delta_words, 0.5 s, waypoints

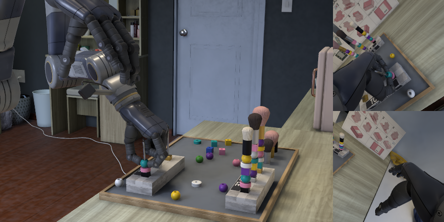R -102 100 703, 0 100 0, 92 0 -38, 96, tips 15 -12 123, 21 106 124, 4 106 125, -13 107 122, -28 104 102. L -42 339 962, 0 100 0, -86 0 51, 6, tips 18 -31 106, 18 -60 108, 6 -44 67, -10 -42 60, -21 -40 55. Base. Camera 1198, 0 22 98, 100 -1 0

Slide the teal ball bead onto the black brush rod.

R right 0 L right 1 up 3 near 1 tipaway 0 open 8t499505500i499493500m500500501r500500501l500500501 B500500500
